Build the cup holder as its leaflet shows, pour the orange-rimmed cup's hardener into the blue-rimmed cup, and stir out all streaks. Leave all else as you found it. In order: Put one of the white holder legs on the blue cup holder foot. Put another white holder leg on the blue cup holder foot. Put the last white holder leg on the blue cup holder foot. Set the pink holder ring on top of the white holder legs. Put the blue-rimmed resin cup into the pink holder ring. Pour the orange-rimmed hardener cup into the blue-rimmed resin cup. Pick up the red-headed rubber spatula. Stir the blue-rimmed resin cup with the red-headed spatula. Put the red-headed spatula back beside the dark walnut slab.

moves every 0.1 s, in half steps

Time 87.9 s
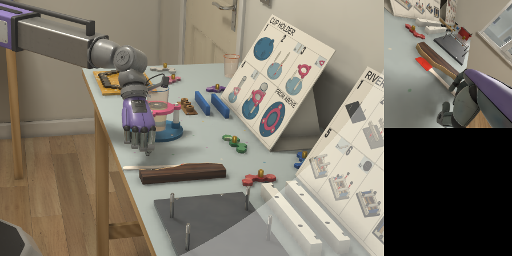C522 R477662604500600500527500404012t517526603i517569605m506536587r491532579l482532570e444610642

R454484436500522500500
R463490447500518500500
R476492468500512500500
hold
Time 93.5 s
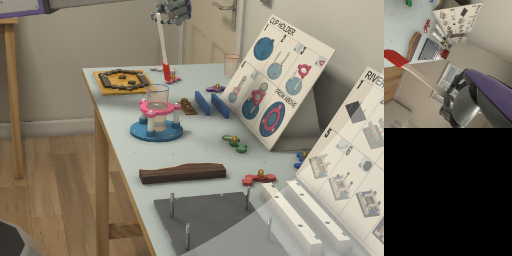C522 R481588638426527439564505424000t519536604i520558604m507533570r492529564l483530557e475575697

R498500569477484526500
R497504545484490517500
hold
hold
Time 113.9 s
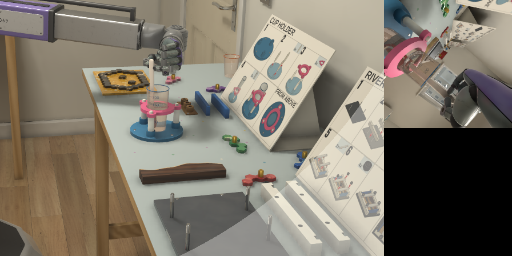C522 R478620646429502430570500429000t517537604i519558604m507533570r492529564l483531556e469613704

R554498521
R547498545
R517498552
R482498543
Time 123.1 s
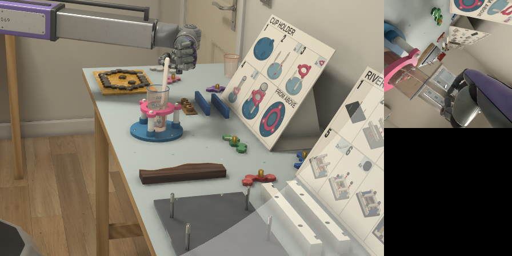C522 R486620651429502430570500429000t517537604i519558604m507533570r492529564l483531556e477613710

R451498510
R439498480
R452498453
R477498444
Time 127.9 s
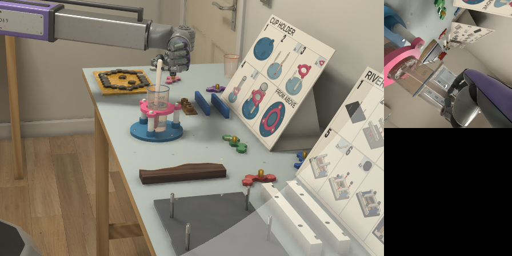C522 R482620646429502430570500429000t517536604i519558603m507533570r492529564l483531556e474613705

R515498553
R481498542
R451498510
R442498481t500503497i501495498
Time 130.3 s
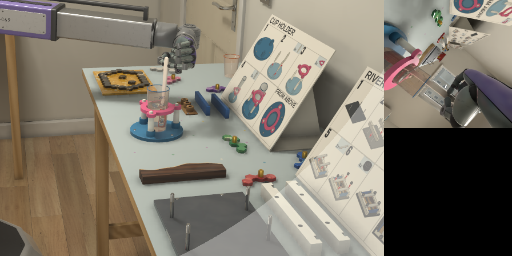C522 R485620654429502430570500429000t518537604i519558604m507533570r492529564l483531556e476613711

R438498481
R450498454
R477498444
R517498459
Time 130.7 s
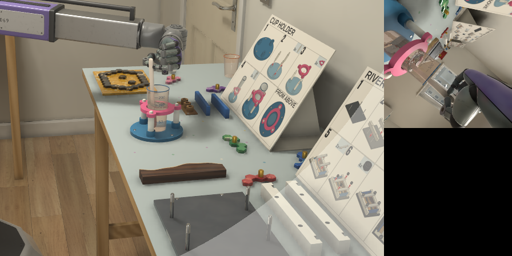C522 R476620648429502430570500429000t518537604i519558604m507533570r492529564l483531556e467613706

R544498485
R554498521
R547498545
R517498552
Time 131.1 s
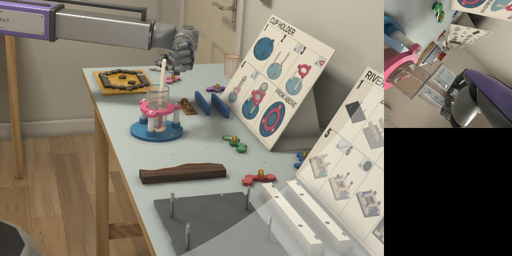C522 R485620648429502430570500429000t517537604i519558604m507533570r492529564l483531556e477613707

R481498542
R451498510
R439498480
R452498453
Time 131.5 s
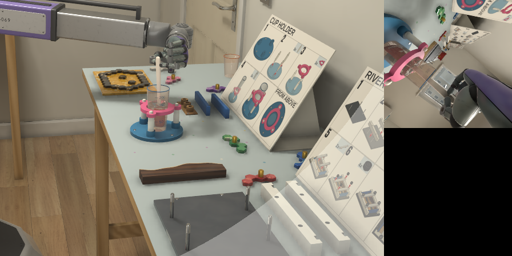C522 R479620653429502430570500429000t518537604i519558604m507533570r492529564l483531556e470613710

R477498444
R514498458
R544498485t499502498i501494496
R556498520
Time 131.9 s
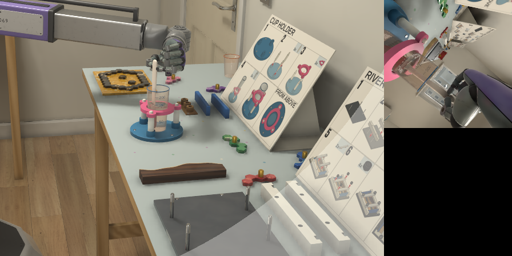C522 R480620645429502430570500429000t517537604i519558604m507533570r492529564l483531556e471613704

R547498545
R515498553
R481498542
R451498510
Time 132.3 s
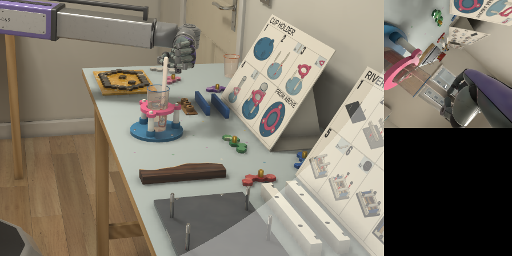C522 R485620654429502430570500429000t518537604i519558604m507533570r492529564l483531556e476613711

R439498480
R452498453
R477498444
R514498458
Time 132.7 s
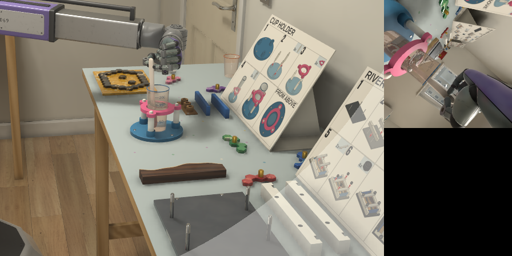C522 R476620649429502430570500429000t518537604i519558604m507533570r492529564l483531556e467613706

R544498485
R556498520
R548498547
R517498552
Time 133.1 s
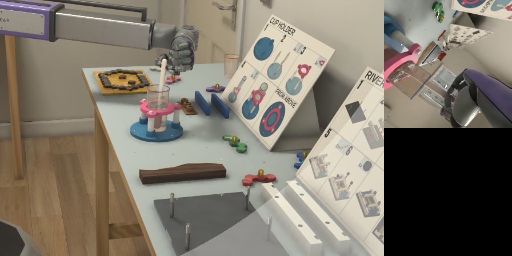C522 R486620650429502430570500429000t517536604i519558604m507533570r492529564l483531556e477613707

R481498542
R451498510
R439498480
R452498453
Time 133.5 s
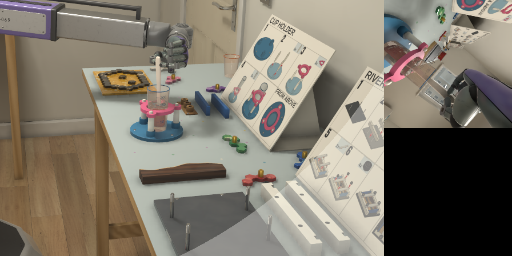C522 R481620654429502430570500429000t518537604i519558603m507533570r492529564l483531556e470613710

R477498444
R514498458
R544498485
R556498520
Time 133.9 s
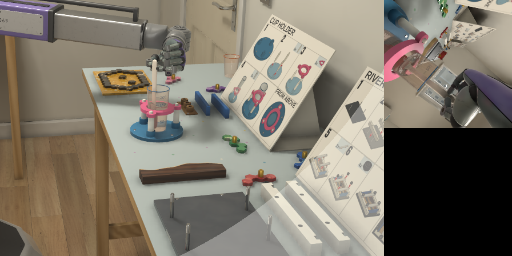C522 R480620645429502430570500429000t517537604i519558604m507533570r492529564l483531556e472613704

R547498545
R514498552
R481498542
R451498510
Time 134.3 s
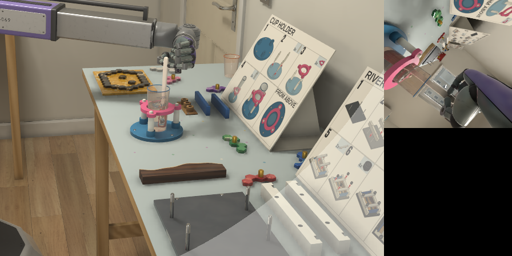C522 R485620654429502430570500429000t518537604i519558603m507533570r492529564l483531556e475613711

R439498480
R452498453
R478498446
R515500460
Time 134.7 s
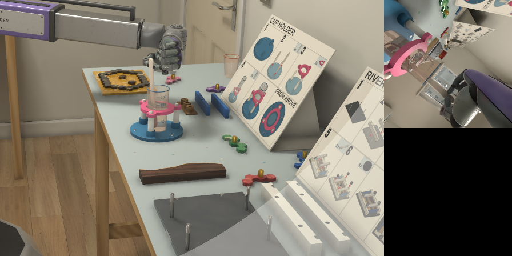C522 R476620648429502430570500429000t518537604i519558603m507533570r492529564l483531556e467613706

R544498485
R556498520
R547498545
R514498552
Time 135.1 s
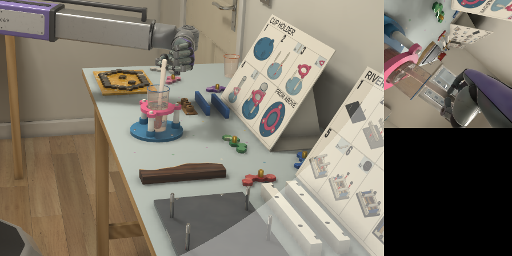C522 R486620650429502430570500429000t517536604i519558604m507533570r492529564l483531556e477613707

R481498542
R451498510
R439498480
R453498455
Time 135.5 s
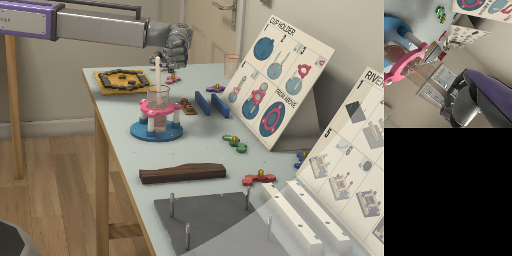C522 R479620653429502430570500429000t518537604i519558603m507533570r492529564l483531556e470613710

R479498443
R515498460
R544498485
R554498521
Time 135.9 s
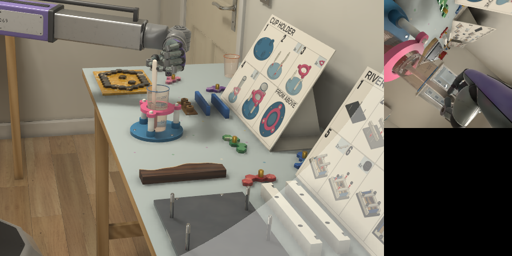C522 R480620646429502430570500429000t517536604i519558603m507533570r492529564l483531556e472613704

R547498545
R515498553
R482498543
R451498510
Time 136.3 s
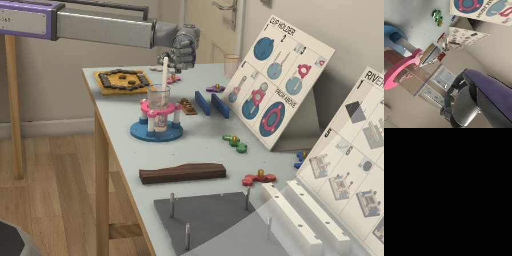C522 R485620654429502430570500429000t518537604i519558603m507533570r492529564l483531556e476613712

R439498478
R451498451
R479498443
R517498459
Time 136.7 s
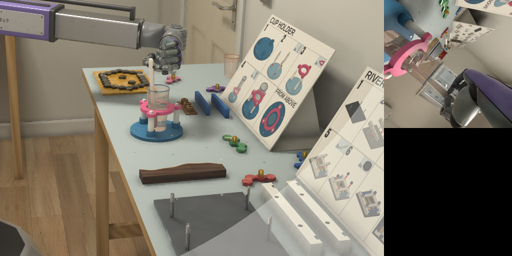C522 R476620647429502430570500429000t518537604i519558603m507533570r492529564l483531556e467613706

R544498485
R554498521
R545498546
R515498553
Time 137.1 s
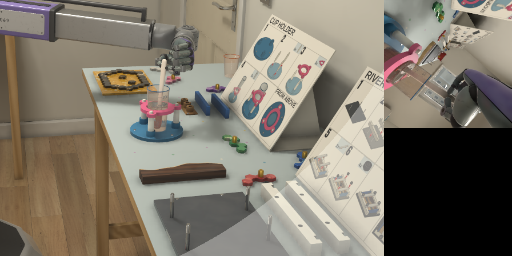C522 R486620649429502430570500429000t517536604i519558603m507533570r492529564l483531556e476613707

R482498543
R453498509
R442498481
R460498460
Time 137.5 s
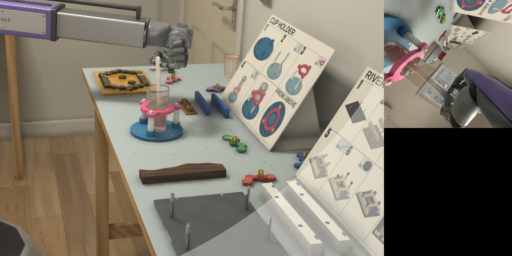C522 R479620653429502430570500429000t518537604i519558603m507533570r492529564l483531556e470613710

R489498458
R503498471
R502498487
hold
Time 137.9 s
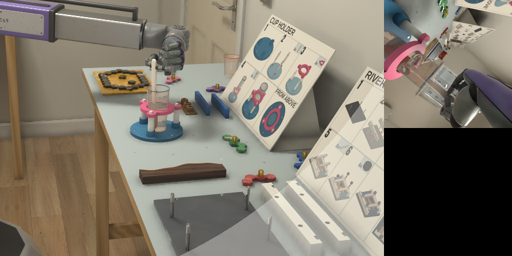C522 R478620647429502430570500429000t517537604i519558603m507533570r492529564l483531556e469613706

hold
hold
hold
hold
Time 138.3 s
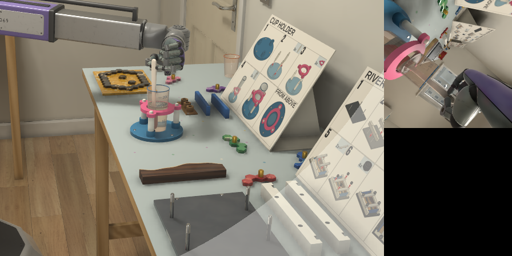C522 R478620647429502430570500429000t517537604i519558603m507533570r492529564l483531556e469613706

hold
hold
hold
hold
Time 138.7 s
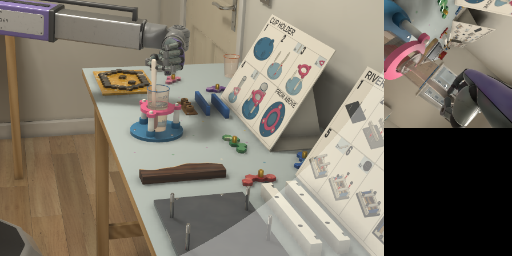C522 R478620647429502430570500429000t517537604i519558603m507533570r492529564l483531556e469613706

R514498492
R531498490
R544498510
R541498539
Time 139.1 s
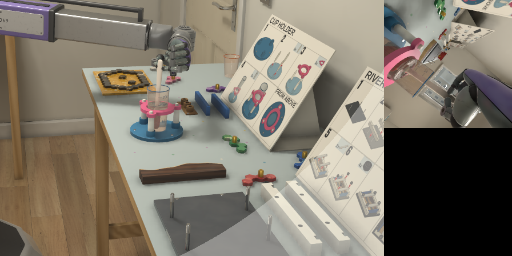C522 R483620647429502430570500429000t517536604i519558603m507533570r492529564l483531556e474613705

R516498551
R482498543
R451498510
R439498480
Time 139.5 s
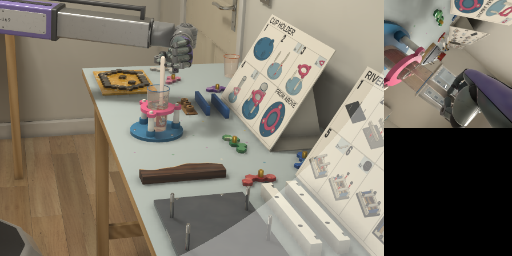C522 R482620655429502430570500429000t518537604i519558603m507533570r492529564l483531556e473613712

R452498453
R477498444
R514498458
R544498485
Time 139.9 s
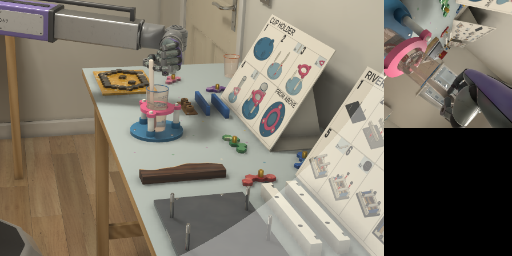C522 R477620646429502430570500429000t517537604i519558603m507533570r492529564l483531556e469613704

R557498522
R547498545t501503497i501495498
R515498553
R481498542
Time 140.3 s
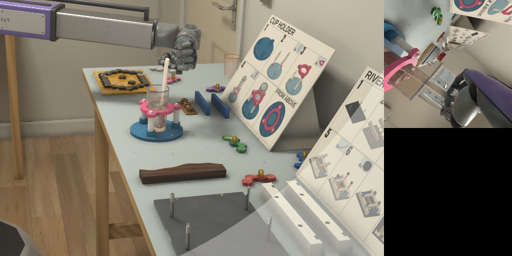C522 R486620652429502430570500429000t517537604i519558604m507533570r492529564l483531556e477613710

R451498510
R439498480
R452498453
R477498444
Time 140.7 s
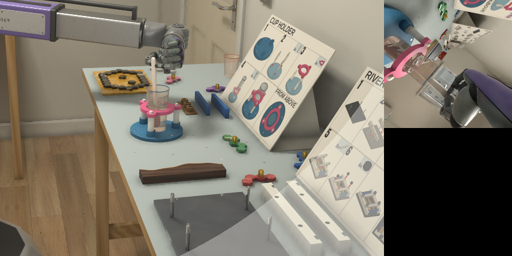C522 R477620650429502430570500429000t518537604i519558604m507533570r492529564l483531556e468613708

R515498460
R544498485
R556498520
R547498545
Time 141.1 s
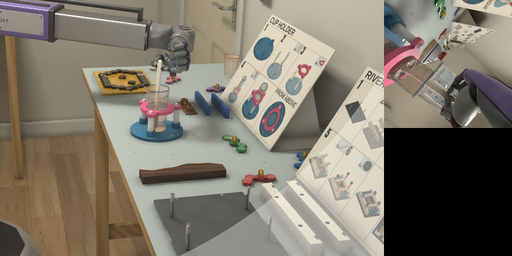C522 R483620647429502430570500429000t517537604i519558604m507533570r492529564l483531556e474613705

R515498553
R481498542
R451498510
R439498480
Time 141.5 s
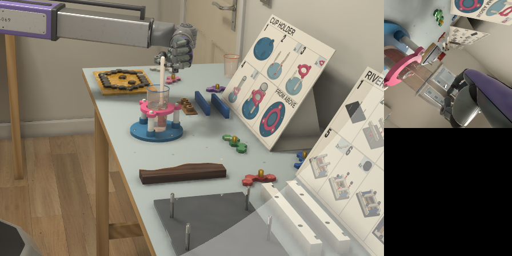C522 R482620654429502430570500429000t518537604i519558604m507533570r492529564l483531556e473613712

R452498453
R477498444
R515498460
R544498485
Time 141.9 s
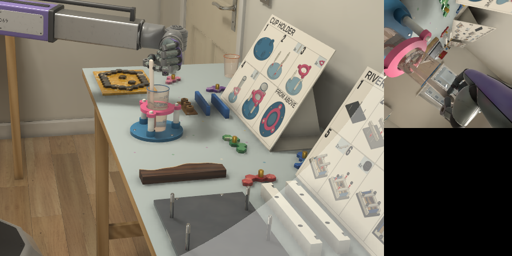C522 R477620646429502430570500429000t518537604i519558604m507533570r492529564l483531556e469613704

R556498520i501494496
R547498545
R515498553
R482498543
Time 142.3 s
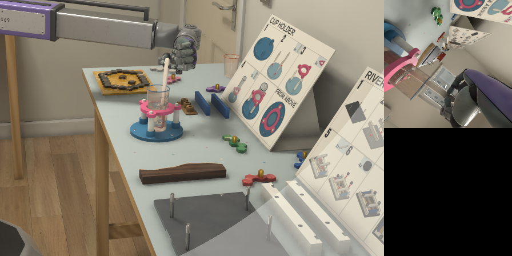C522 R486620652429502430570500429000t517537604i519558604m507533570r492529564l483531556e477613710

R451498510
R439498480
R452498453
R479498443
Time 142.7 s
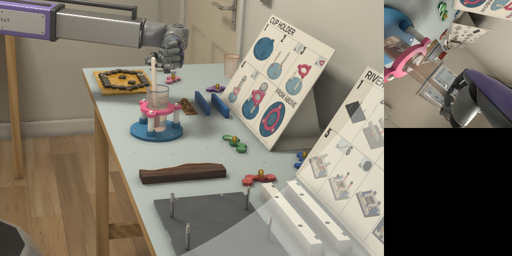C522 R477620650429502430570500429000t518537604i519558604m507533570r492529564l483531556e468613708

R514500458
R544498485
R554498521
R547498545
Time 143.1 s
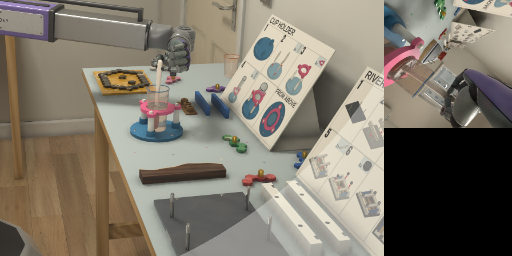C522 R484620647429502430570500429000t517537604i519558604m507533570r492529564l483531556e475613705

R514498552
R481498542
R451498510
R439498480
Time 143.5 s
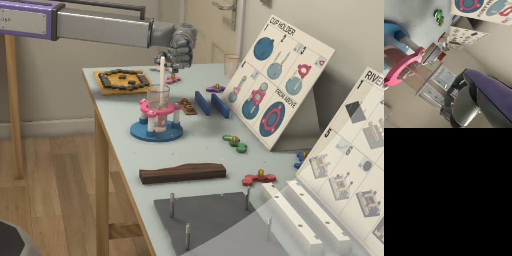C522 R482620654429502430570500429000t518537604i519558604m507533570r492529564l483531556e473613712

R452498453
R477498444
R515498460
R544498485
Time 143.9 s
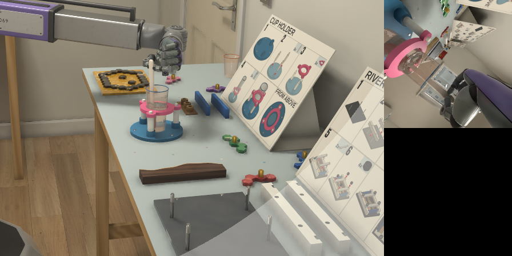C522 R478620646429502430570500429000t518537604i519558604m507533570r492529564l483531556e469613704

R556498520
R547498545
R518498554
R482498543
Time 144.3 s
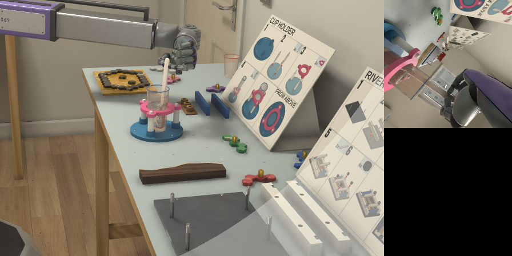C522 R486620652429502430570500429000t518537604i519558604m507533570r492529564l483531556e477613710

R451498510
R439498478
R452498453
R477498444
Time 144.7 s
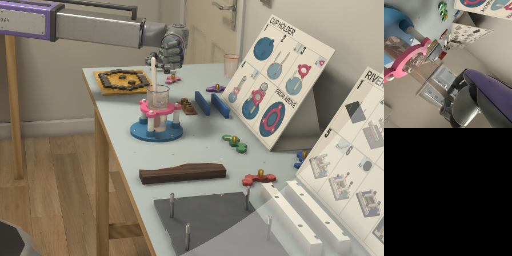C522 R477620650429502430570500429000t518537604i519558604m507533570r492529564l483531556e468613708

R515498460
R544498485
R556498520
R547498545
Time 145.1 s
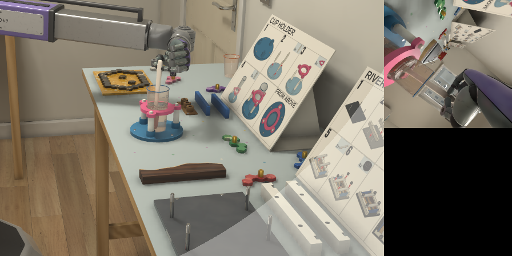C522 R483620647429502430570500429000t517537604i519558604m507533570r492529564l483531556e474613705

R515498553
R482498543
R451498510
R439498478
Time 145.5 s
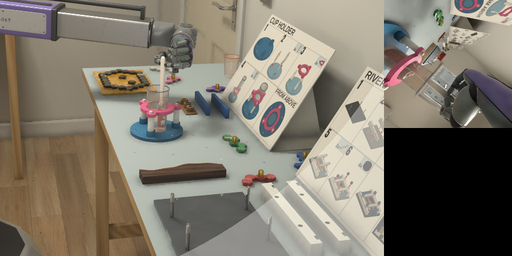C522 R482620655429502430570500429000t518537604i519558604m507533570r492529564l483531556e473613712

R452498453
R479498443
R515498460
R544498485
